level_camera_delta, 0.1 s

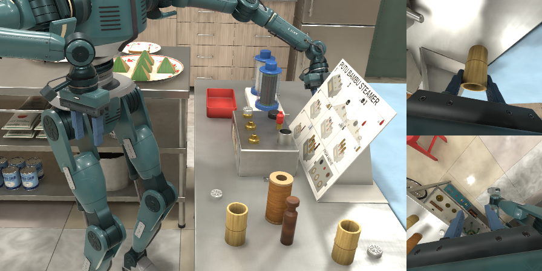R -254 476 879, 0 100 0, -87 0 49, 47. L 455 607 1394, 17 82 -55, 96 0 29, 47. Base. Camera 676, 1 47 88, 100 -3 0

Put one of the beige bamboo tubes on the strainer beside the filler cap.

L500495500500500500486
